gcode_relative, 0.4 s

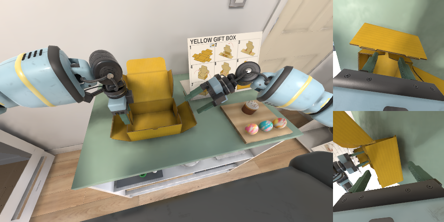R 504 -199 101, 4 79 -61, -3 -61 -79, 104. L 519 81 87, 2 -1 -100, 100 -3 2, 56. Base. Head -12 50. Camera 204 -16 453, 63 -13 -76, -21 -98 0

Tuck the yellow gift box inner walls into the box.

T1 G91 G1 X-0.7 Y18.2 Z-10.3
T2 G91 G1 X0.0 Y0.0 Z0.0 A0.0 B0.0 C0.0 S58.0
